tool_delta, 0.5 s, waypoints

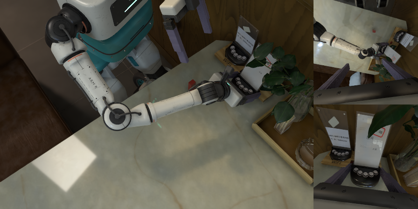R 263 1159 693, 63 61 48, 60 1 -80, 108. L 62 829 641, 29 91 -31, 54 11 83, 128. Base. Camera 1216, -6 88 47, 100 6 0

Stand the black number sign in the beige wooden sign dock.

R518510523497520500490 B500500500
